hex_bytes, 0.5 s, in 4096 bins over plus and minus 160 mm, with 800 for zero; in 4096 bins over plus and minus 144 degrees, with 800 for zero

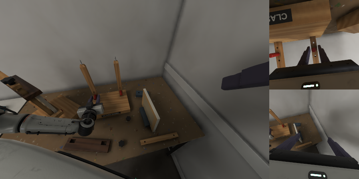R 240 107 104, 18 77 62, 96 0 -28, 128. L -277 486 409, -22 29 93, -97 0 -23, 36. Base. Head 16 45. Camera 1348, 0 71 71, 100 0 0

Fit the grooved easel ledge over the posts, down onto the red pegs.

80080080080080080000083382153482C80383ADED800800800800800
